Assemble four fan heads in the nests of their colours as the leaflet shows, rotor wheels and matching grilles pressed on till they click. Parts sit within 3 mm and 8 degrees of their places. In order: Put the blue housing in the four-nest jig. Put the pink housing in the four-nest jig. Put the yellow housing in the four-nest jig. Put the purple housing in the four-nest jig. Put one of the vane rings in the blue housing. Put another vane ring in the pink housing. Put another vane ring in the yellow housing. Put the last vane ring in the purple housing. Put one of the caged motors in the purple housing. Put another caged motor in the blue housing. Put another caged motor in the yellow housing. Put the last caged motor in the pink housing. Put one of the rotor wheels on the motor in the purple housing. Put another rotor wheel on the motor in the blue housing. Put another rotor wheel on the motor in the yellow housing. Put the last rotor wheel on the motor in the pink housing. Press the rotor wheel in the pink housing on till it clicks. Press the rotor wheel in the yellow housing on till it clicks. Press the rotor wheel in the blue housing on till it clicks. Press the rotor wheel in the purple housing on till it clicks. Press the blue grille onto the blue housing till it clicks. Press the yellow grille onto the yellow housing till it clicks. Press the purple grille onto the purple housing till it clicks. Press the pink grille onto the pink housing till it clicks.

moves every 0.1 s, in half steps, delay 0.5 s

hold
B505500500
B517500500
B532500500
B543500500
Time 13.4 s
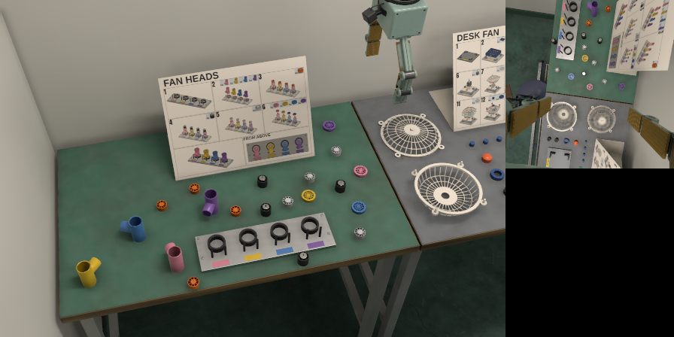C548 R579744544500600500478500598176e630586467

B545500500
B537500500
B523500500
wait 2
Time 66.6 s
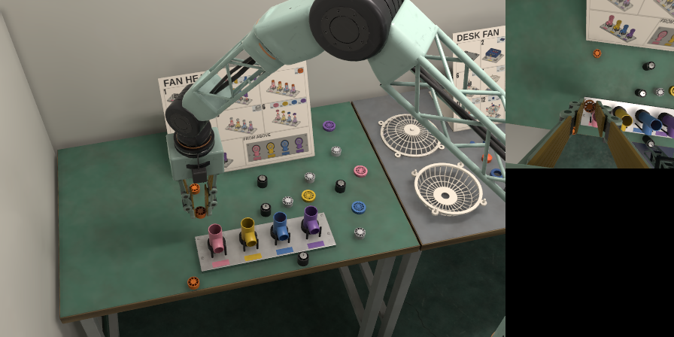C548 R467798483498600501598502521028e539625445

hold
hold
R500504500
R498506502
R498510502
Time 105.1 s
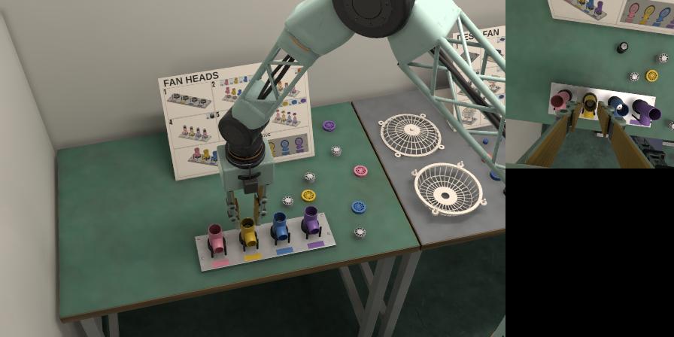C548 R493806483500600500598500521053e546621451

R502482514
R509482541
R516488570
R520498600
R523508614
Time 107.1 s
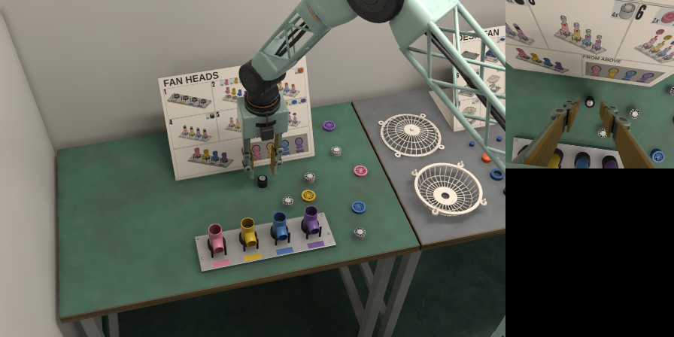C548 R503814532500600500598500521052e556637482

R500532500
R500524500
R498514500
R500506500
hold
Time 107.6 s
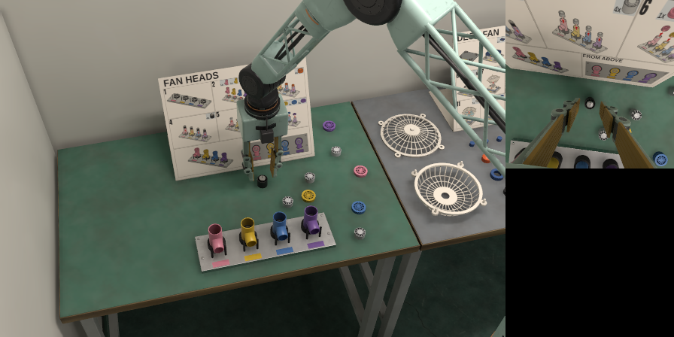C548 R503819532500600500598500521052e554640483

hold
hold
R500500500500500500471
hold
hold
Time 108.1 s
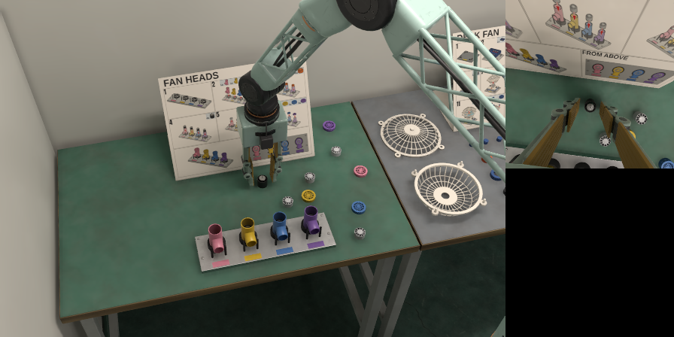C548 R503822532500600500598500521052e553642484

hold
hold
hold
R500498500
R500486498
R497468496
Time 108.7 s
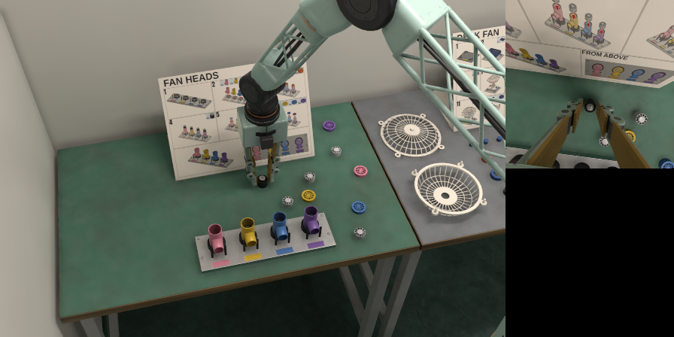C548 R503822532500600500598500521029e553642484

R491444483
R480426465
R463424435
R449434413
R441450398
R440460390
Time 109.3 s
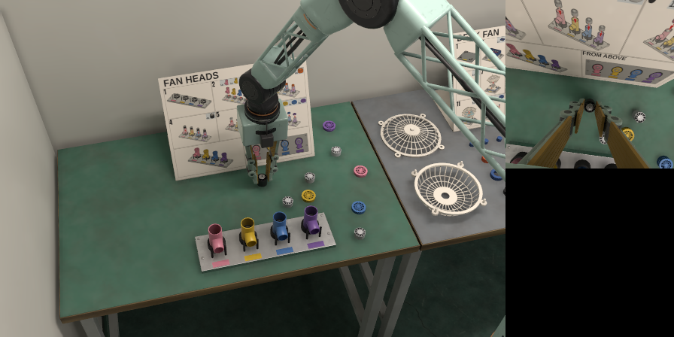C548 R502818531499600500598501521028e555637481

R437468389
R438474391
R443484400
R449492413
R458502432
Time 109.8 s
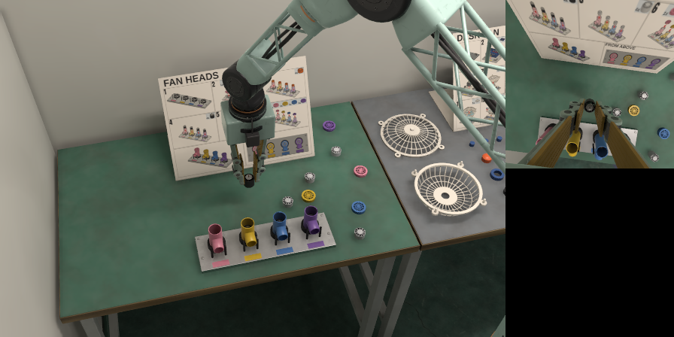C548 R490800510500600502598500521028e550624462

R469510446
R483518468
R494518489
R498510500
hold
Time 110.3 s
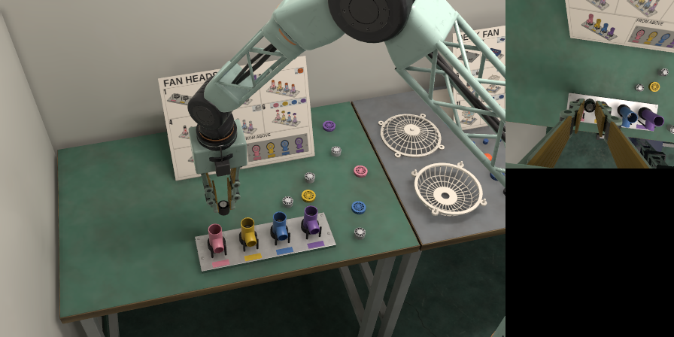C548 R475795484500600502598499521028e542621445

R500500500
hold
hold
hold
R500502500
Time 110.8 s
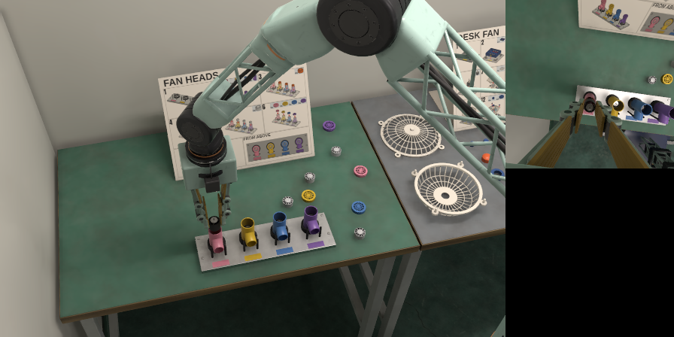C548 R472798478500600500598500522028e540624444

R500506500
R500510500
R500512500
R500512500
R500512500
R500512500
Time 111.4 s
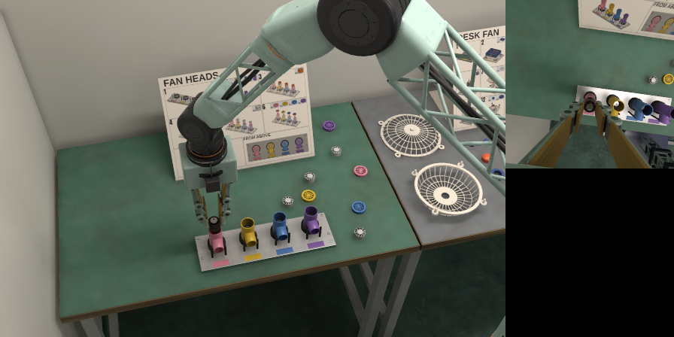C548 R472799478500600500598500521028e540624444

R500512500
R500510500
R500510500
R500510500
R500512500
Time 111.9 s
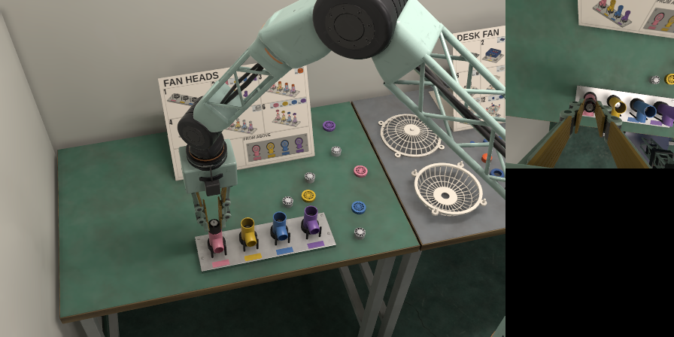C548 R472802478500600500598500521028e538626445

R500508500
hold
R500500500
hold
hold
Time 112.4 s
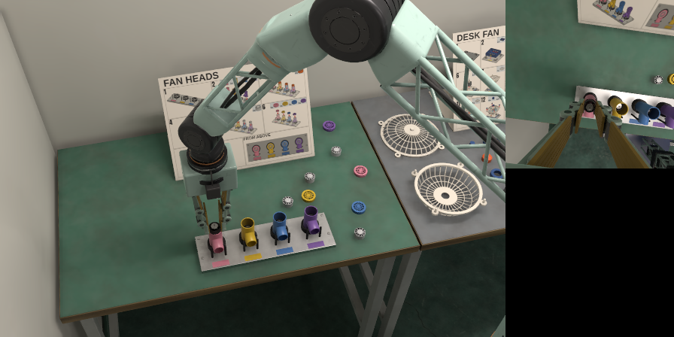C548 R472805478500600500598500521028e537628446

R500500500500500500524
hold
hold
hold
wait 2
R502494502
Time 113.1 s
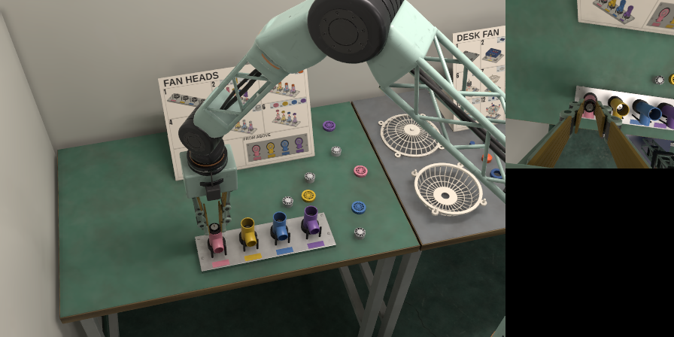C548 R472806478500600500598500521039e537628446

R505482503
R519474517
R541476540
R565484564
R582492578
R591496584
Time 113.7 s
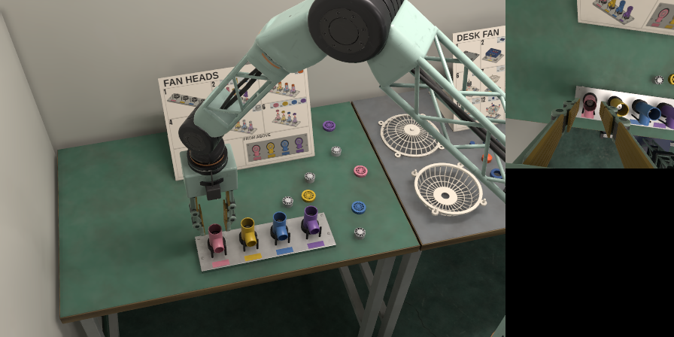C548 R472804478500600500598500521052e538627445

R591502588
R591506586
R591508586
R591510586
R591510588
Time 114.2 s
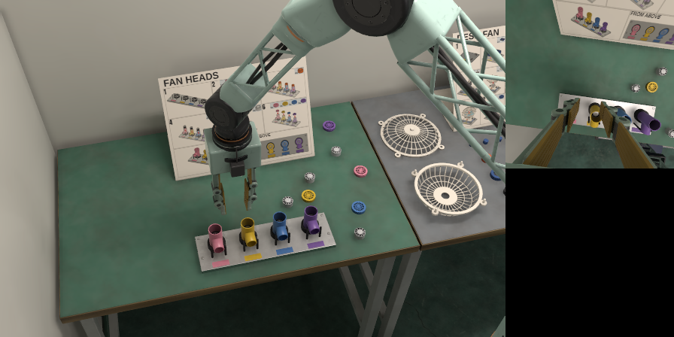C548 R490800495499600500598501521052e550621457

R591512588
R591514586
R589516587
R589518587
R591520586
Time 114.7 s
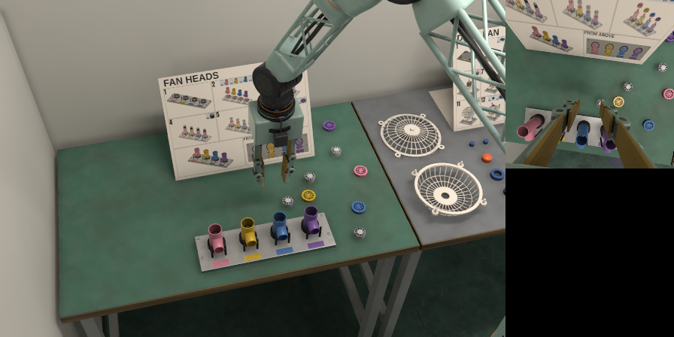C548 R515802519499600499598502522052e564620474

R589522585
R582524578
R574528569
R558532555
R541532542
